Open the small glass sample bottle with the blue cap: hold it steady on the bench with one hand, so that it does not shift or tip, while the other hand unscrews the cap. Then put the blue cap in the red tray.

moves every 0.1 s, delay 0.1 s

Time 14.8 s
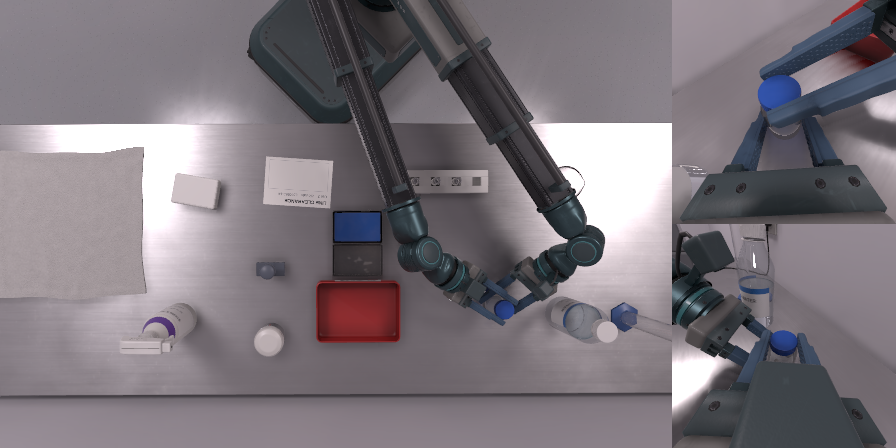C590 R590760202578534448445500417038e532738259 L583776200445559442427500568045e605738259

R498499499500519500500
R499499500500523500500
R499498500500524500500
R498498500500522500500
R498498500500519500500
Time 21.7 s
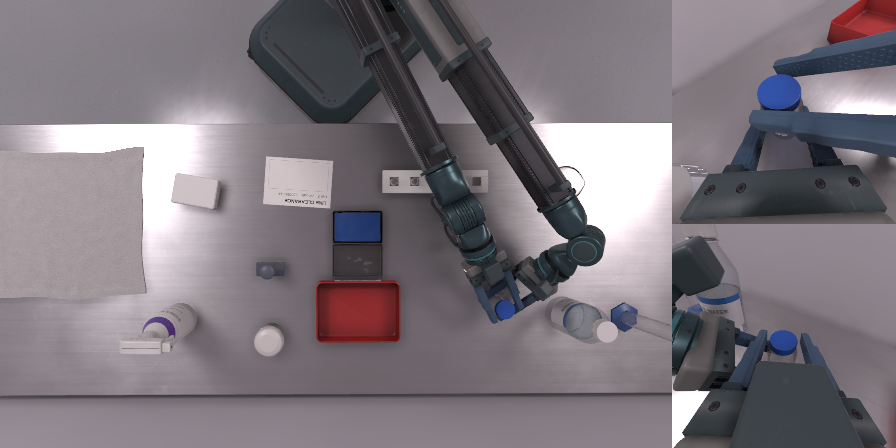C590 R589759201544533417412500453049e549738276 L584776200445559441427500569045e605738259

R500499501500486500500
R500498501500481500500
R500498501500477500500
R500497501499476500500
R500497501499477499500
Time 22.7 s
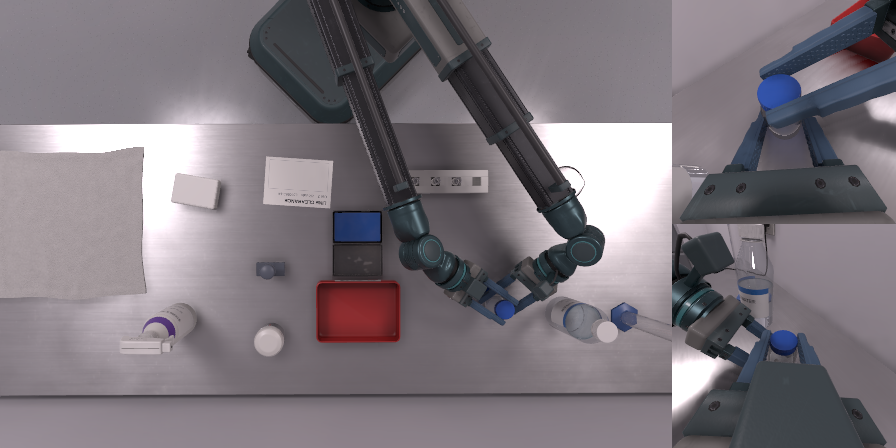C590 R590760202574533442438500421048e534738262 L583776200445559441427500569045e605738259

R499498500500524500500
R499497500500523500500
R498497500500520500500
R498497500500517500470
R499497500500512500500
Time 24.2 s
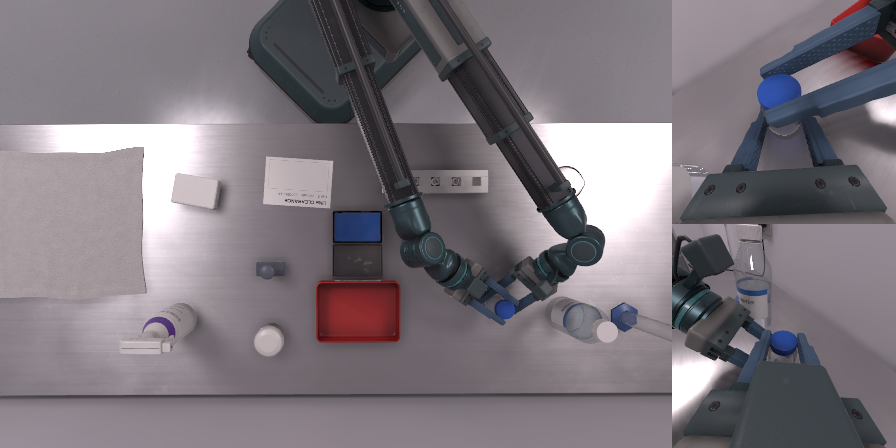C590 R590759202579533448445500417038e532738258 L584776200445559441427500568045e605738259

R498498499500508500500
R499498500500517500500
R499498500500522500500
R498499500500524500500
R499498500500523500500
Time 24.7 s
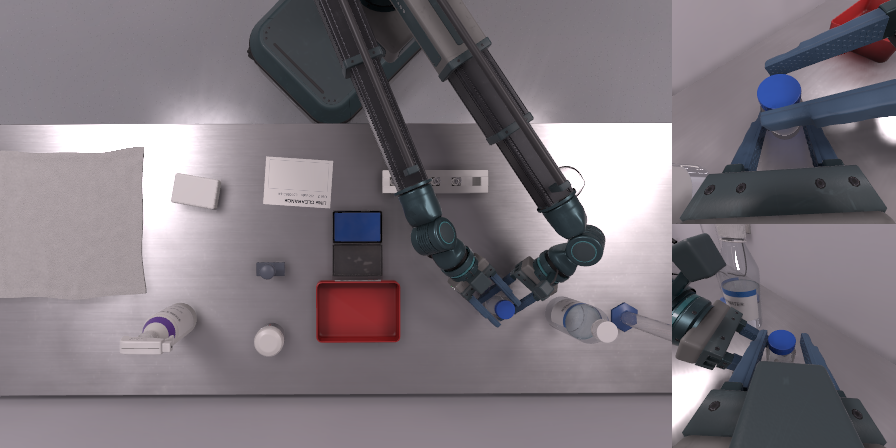C590 R589759201561533428424500436049e540738270 L584776200445559441427500569045e605738259

R499498500500519500500
R498498499500515500471
R498498500500509500500
R499498500500502500500
R500499501500493500500
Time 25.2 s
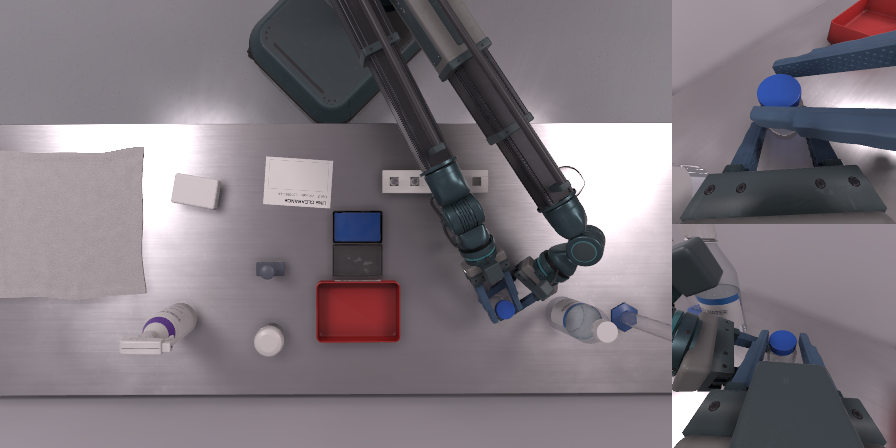C590 R589759201545533417412500453038e549738276 L584776200445559441427500569045e605738259

R499499501500487500500
R500499501500483500500
R500498501500478500500
R500498501499476500500
R499497501499477500500
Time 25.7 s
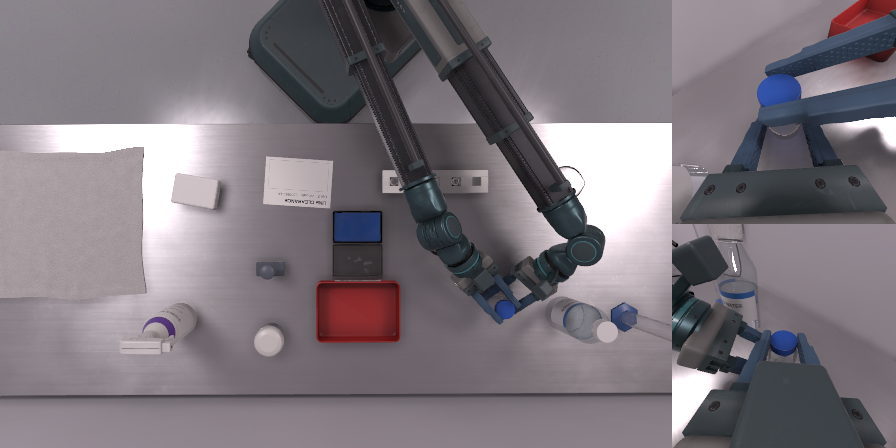C590 R590759202570533436432500426038e536738265 L584776200445560441427500568045e605738259

R499497501499482500511
R498497500499491500500
R498497499499501500500
R498498498500512500500
R499498500500519500500
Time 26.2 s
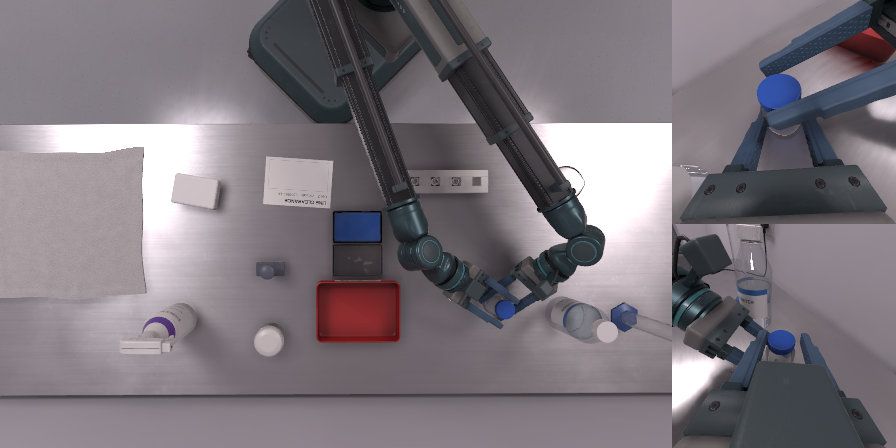C590 R590759201575533443439500421049e533738261 L584776200445559441427500568045e605738259

R498498500500524500500
R498498500500524500500
R499498500500521500500
R499498500500518500471
R499498500500513500500
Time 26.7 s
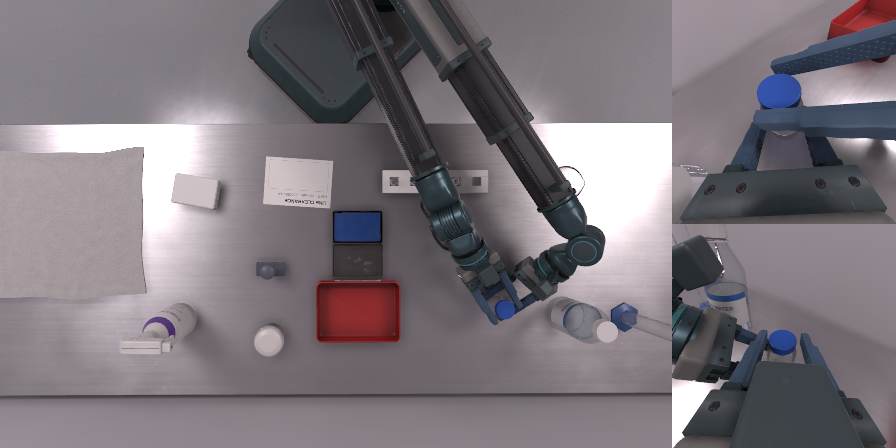C590 R589759201551533420416500447049e545738273 L584776200445559441427500569045e605738259

hold
R499498500500498500500
R499499500500490500500
R499498500500485500500
R499499501500481500500
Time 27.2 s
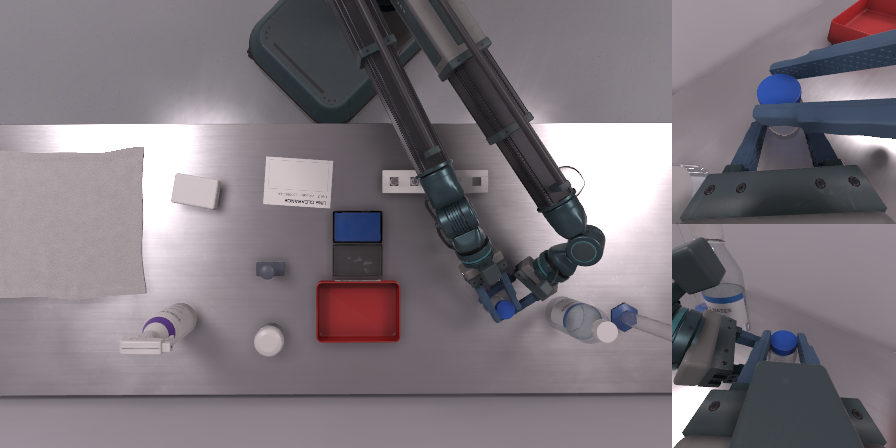C590 R590759202552533421416500445038e547738274 L584776200445560441427500568045e605738259

R500498501499477500500
R500498501499476500500
R499497501499479500500
R499497500499486500500
R498497500499494500500
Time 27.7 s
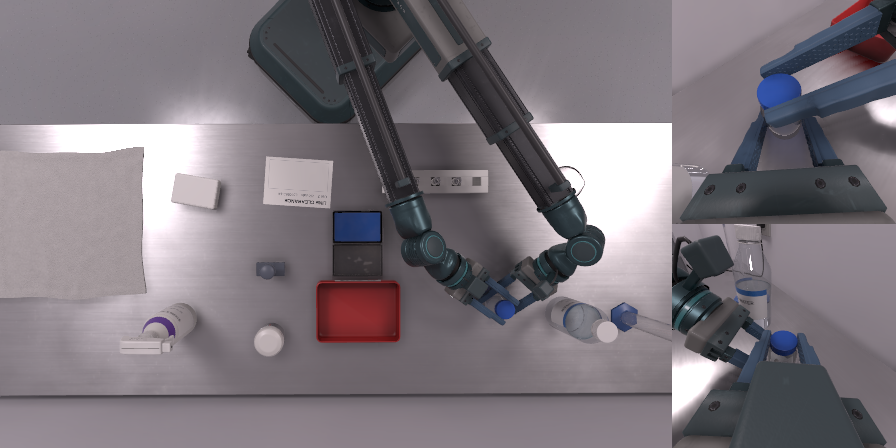C590 R590759202578533447444500417037e532738259 L584776200445560441427500568045e605738259

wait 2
R498497499499500500512
R498497499499501500500
R497498499500509500500
R497498498500518500500
R499498500500523500500
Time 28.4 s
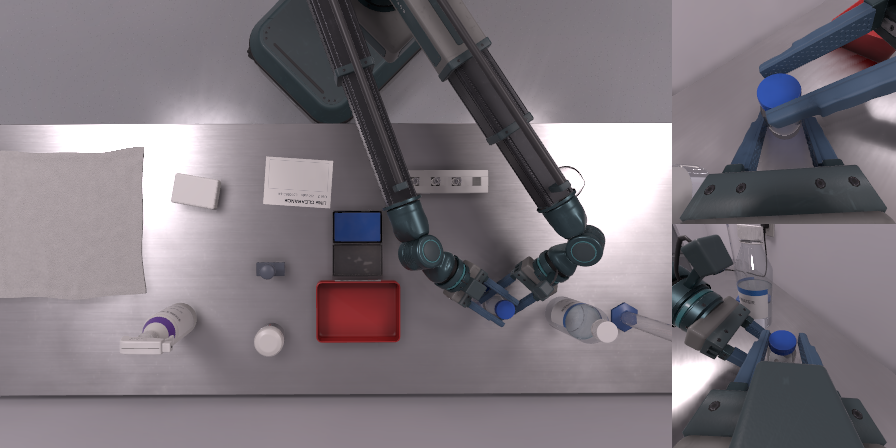C590 R590759202574533442438500421049e535738263 L584776200445559442427500569045e605738259

R499498500500524500500
R498498500499522500500
R498498500499519500500
R498497499500514500470
R499497500500508500500
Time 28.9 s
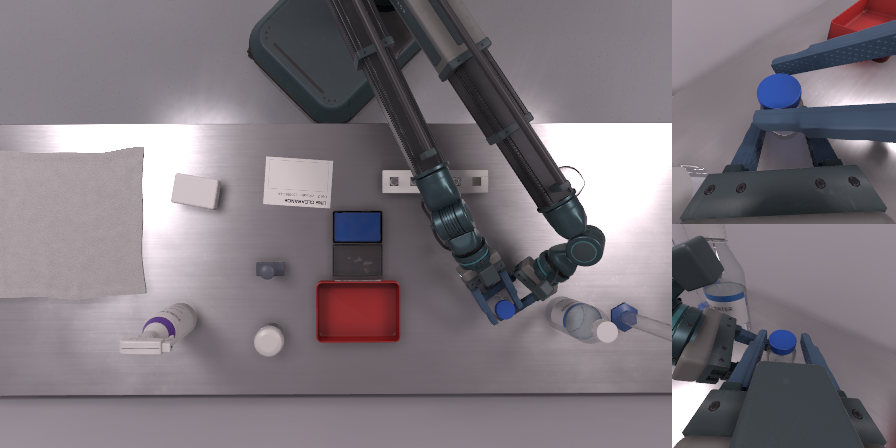C590 R589759201549533419415500448049e547738274 L584776200445559441427500569045e605738259

R499499500500501500500
R500499501500492500500
R500498501500486500500
R500498501500483500500
R500497501499479500500
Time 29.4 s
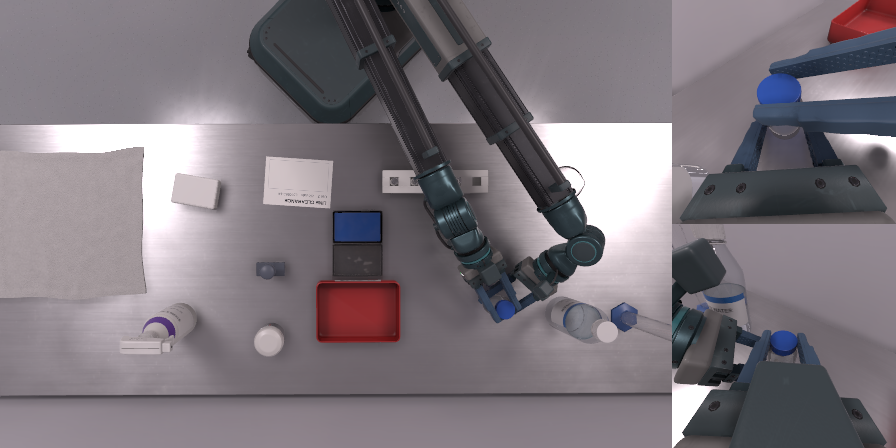C590 R590759202555533423419500442038e543738271 L584776200445560441427500568045e605738259

R500496501499476499500
R499494501498478499500
R499493501498483498500
R499495500499490499500
hold
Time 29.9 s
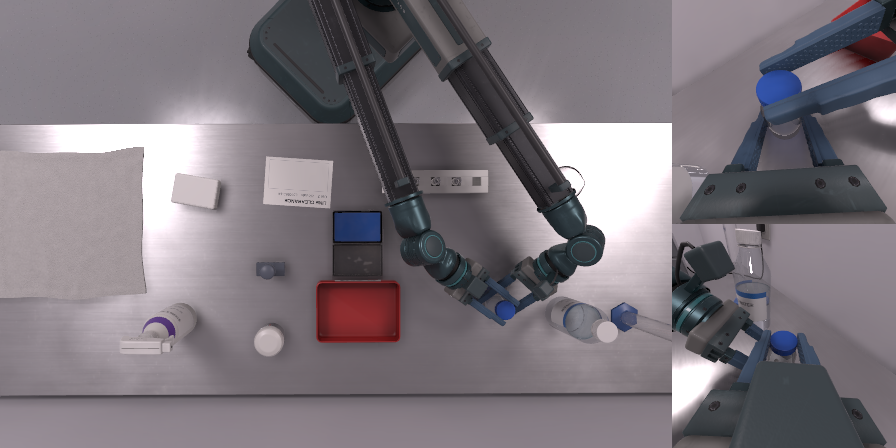C590 R590758202578531446443500418038e532738260 L584776200445559441427500569045e605738259

hold
R499495500499501499500
R499492500498501498500 L500498501500500500524
R499490500498500497500 L500497501
R500490501498500497500 L499496500499500501500
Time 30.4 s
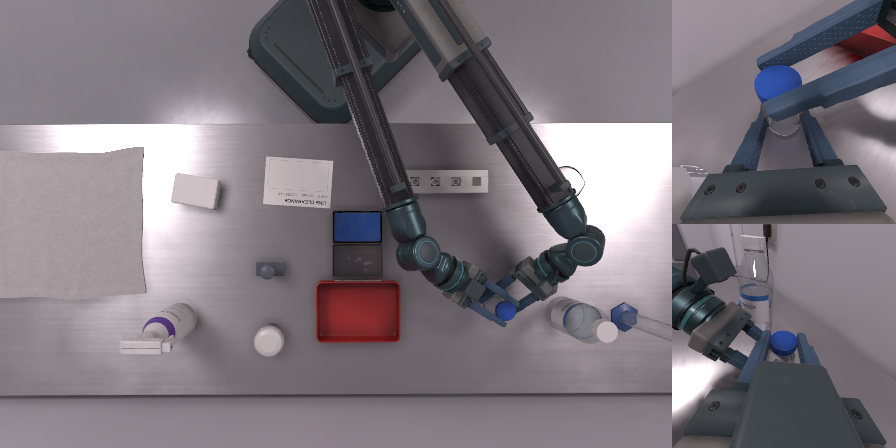C590 R590756202580528447445499417038e530738259 L584776200445559441427500569045e605738259

R500492501499500498500
hold
hold
R499497501500500500500
L500497501
hold
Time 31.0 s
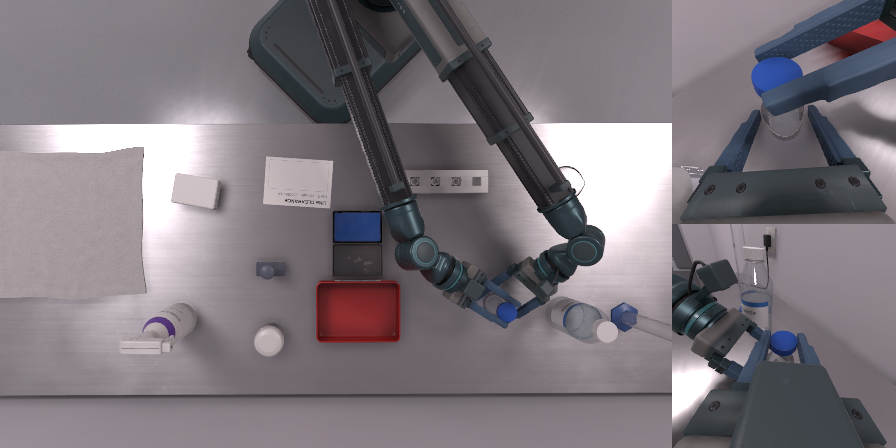C590 R590755202581525447445500416038e530738259 L584775200444558441427500569069e605738259

hold
hold
hold
L500497501
L501497501
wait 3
R500495501 L499495501
R500489501e501491499 L499489501e500491499
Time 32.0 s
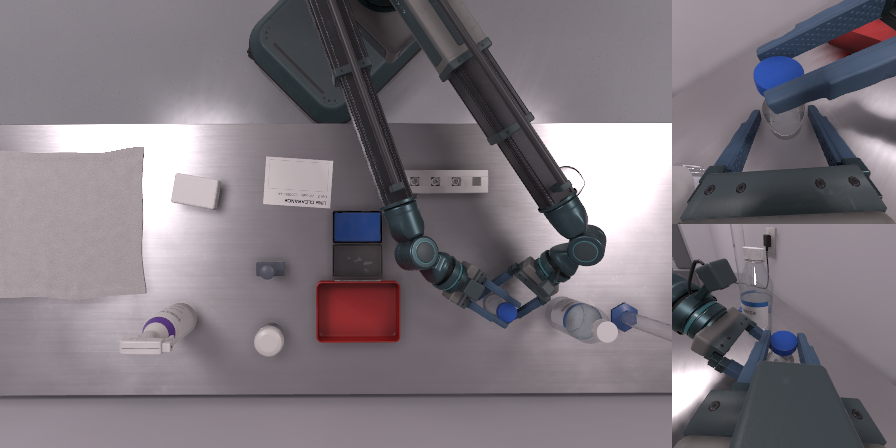C590 R590755202581525447445500416038e530738259 L584775200444558441427500569069e605738259

R500482501e501484499 L500481501e501484499
R500478502e501481499 L500478501e501481499
R500482502e501484499 L500482501e501484499
R500490501e501493499 L499490501e500493499
hold
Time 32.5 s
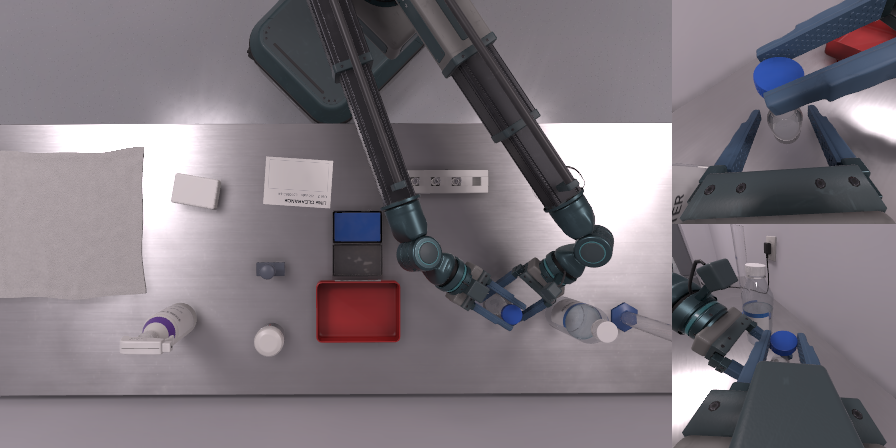C590 R590747202581526447445500416038e530731259 L584768200444559441427500569069e605731259

hold
hold
hold
R487497500500504500500 L503496504499500500500
R472497499500508500500 L506493508498500501500
R456497499500512500500 L508490511497500503500
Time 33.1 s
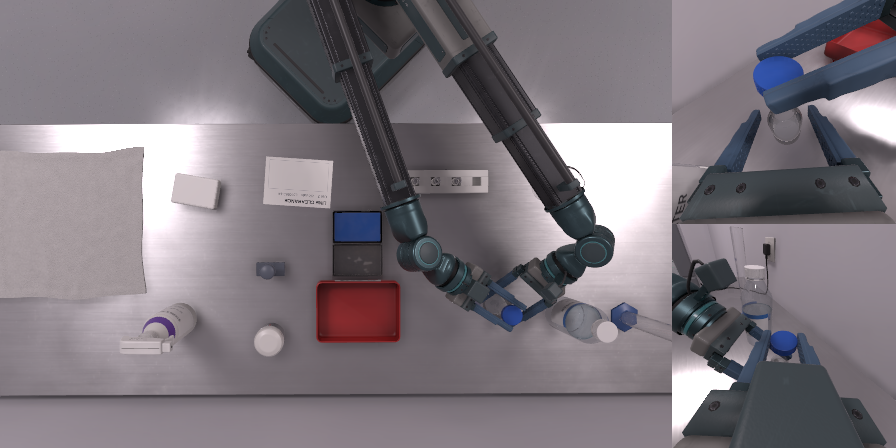C590 R587747201579525444442500419038e527731262 L585768201444558441427500568069e607731261

R446498498500516500500 L510487513496500504500
R440499497500518500500 L511485513495500504500
R440500497501519501500 L510483513494500505500
R440501497501519501500 L508482510494500506500
R440501497501518501500 L508481509494500506500
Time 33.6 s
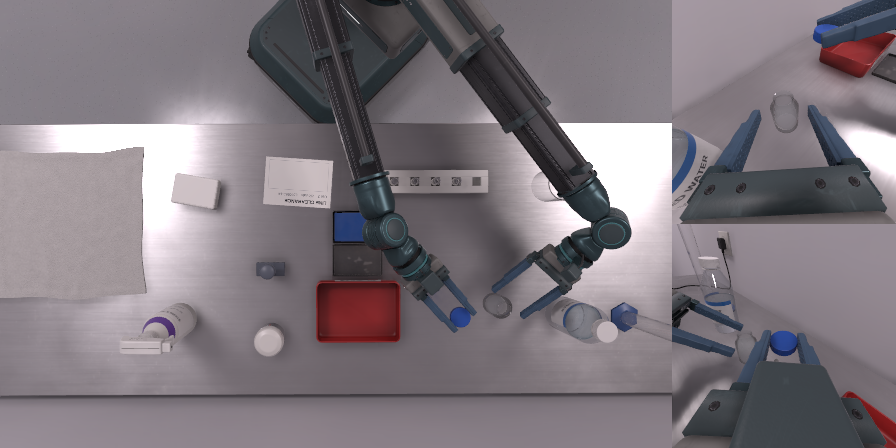C590 R561747200561526425423500437038e515731271 L589762207441550437427500568069e612731267

R440503497502518501500 L505484506495500504500
R439505497503519502500 L502489504496500503500
R442510498505518503500 L500493502
R444515498508517503500
R455523498512514503500
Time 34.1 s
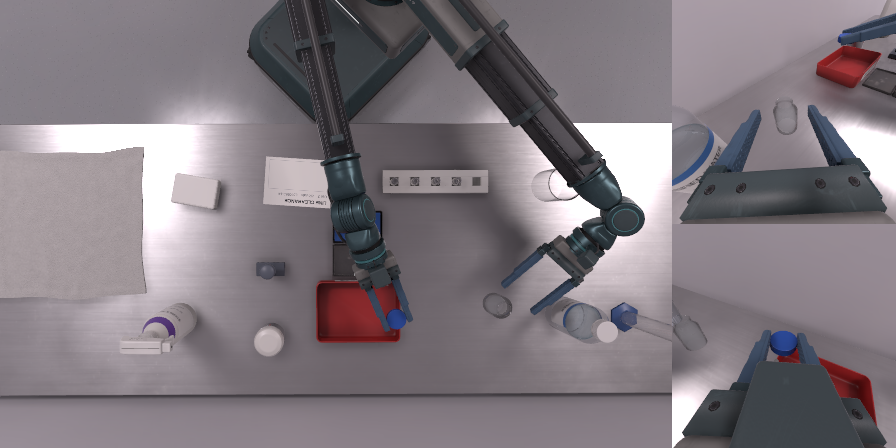C590 R526751198531532410405500468038e500731279 L592756209437540433427500568069e616731271

R465529499515511504500
R478533500517507505500
R488533501518504504500
R495530502517502503500
R498524502515500503500
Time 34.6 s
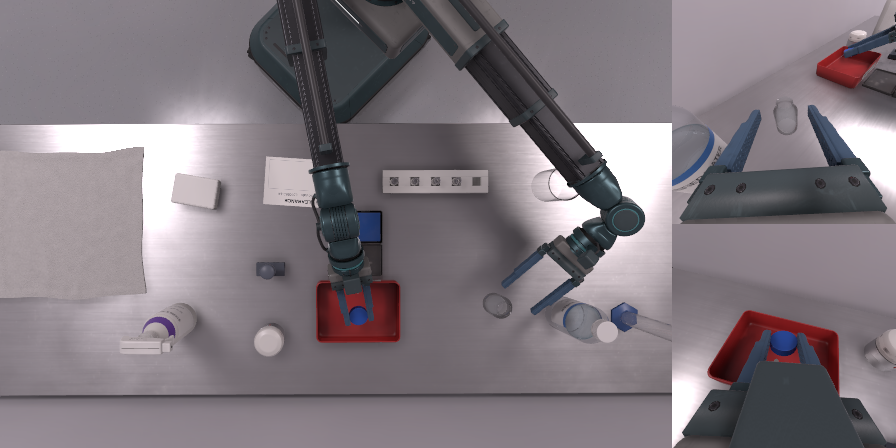C590 R513767198515558420402500482038e498731272 L592757209437540433427500568069e616731271

R500516502511500502500
R500509501507500501512
hold
R500499501
hold
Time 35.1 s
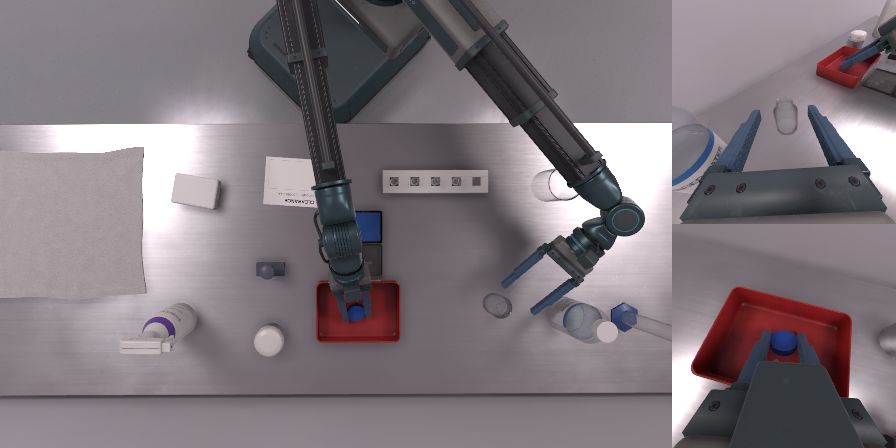C590 R512774198513569429402500482040e499731267 L592757209437540433427500568069e616731271

R500497501
R500492501496500500500
R500485502492500499500
R499477506488500498500
R498471509485500497500
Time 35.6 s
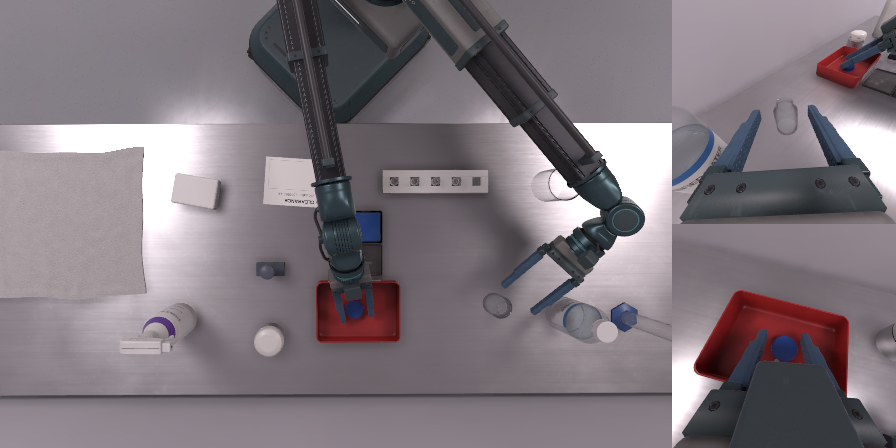C590 R513772198514565425402500482050e499731270 L592757209437540433427500568069e616731271

R497467516483500496500
R495465522483500496500
R494468528485500497500
R494472530487500498500
R495479525491500498500
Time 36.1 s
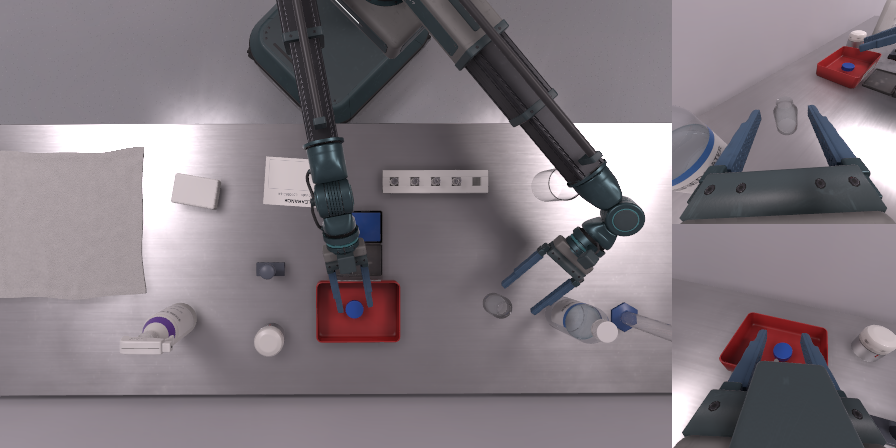C590 R510756209517539410402500482050e494731293 L592756209437540433427500568069e616731271

R497487517495500499500
R498493508 L500498501
R499496503499500500500
hold
hold
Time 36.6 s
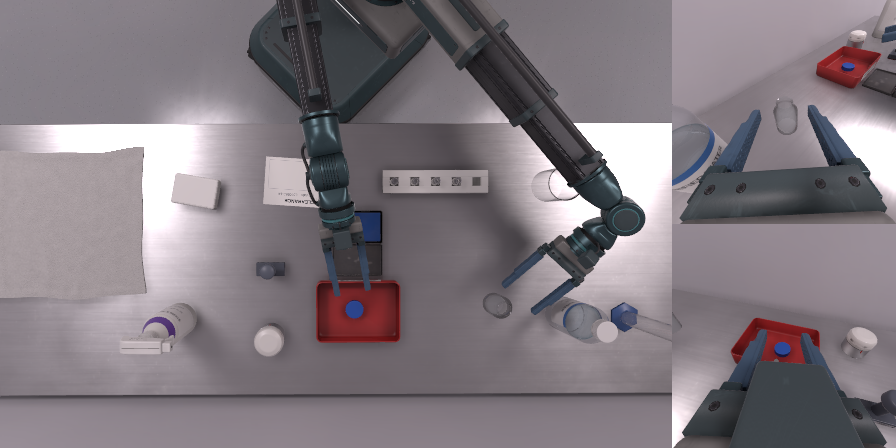C590 R509751215517532407402500482050e493731298 L592756209437540433427500568069e616731271

hold
hold
R500499501
hold
hold
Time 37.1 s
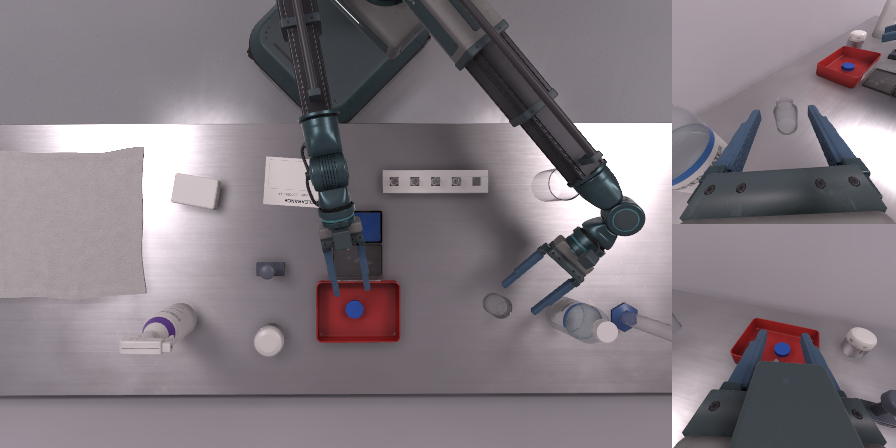C590 R509751215517532407402500482050e493731298 L592756209437540433427500568069e616731271

hold
hold
hold
hold
hold
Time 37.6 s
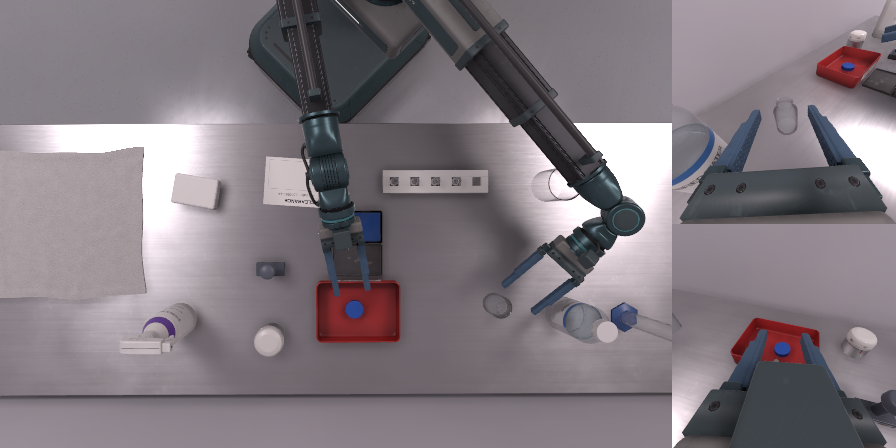C590 R509751215517532407402500482050e493731298 L592756209437540433427500568069e616731271

done
